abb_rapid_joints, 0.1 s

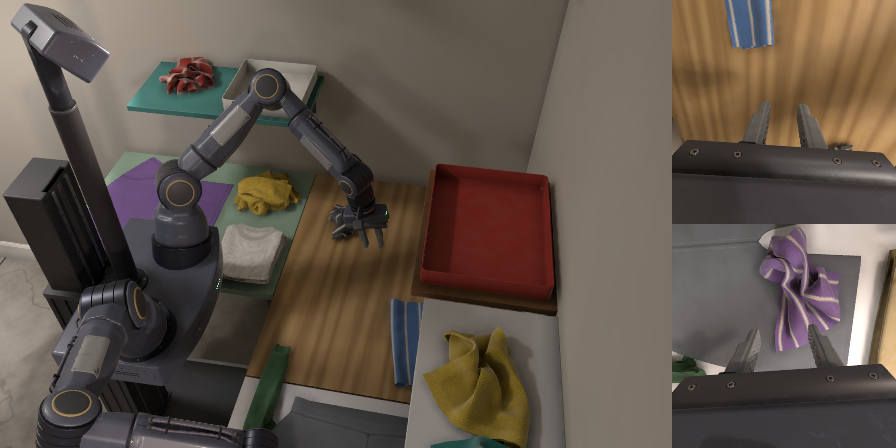R joints 70 53 65 87 -72 67 8, 476 -477 910, 12 -2 -99, -1 -100 2, 55. L joints 27 45 33 91 -59 49 -60, 562 251 928, 22 -1 -98, -97 6 -22, 31. Torso joints 565. Base. Camera 681 -927 2154, -13 70 -70, 99 16 -2
T_ROB_R: MoveAbsJ [70.4,52.7,64.5,86.8,-72.0,66.7,8.4], vmax, fine, tool0;
T_ROB_R: g_MoveTo 55.3;
T_ROB_L: MoveAbsJ [26.7,45.4,32.8,91.0,-58.7,49.1,-60.2], vmax, fine, tool0;
T_ROB_L: g_MoveTo 31.0;
Set_torso [564.9];
Set_base [0.0,0.0,0.0];

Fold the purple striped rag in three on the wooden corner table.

T_ROB_R: MoveAbsJ [72.2,52.9,63.7,83.3,-70.3,67.8,11.4], vmax, fine, tool0;
T_ROB_R: g_MoveTo 60.3;
T_ROB_L: MoveAbsJ [27.4,44.8,33.1,91.2,-58.1,49.5,-61.1], vmax, fine, tool0;
Set_base [0.2,0.0,0.0];
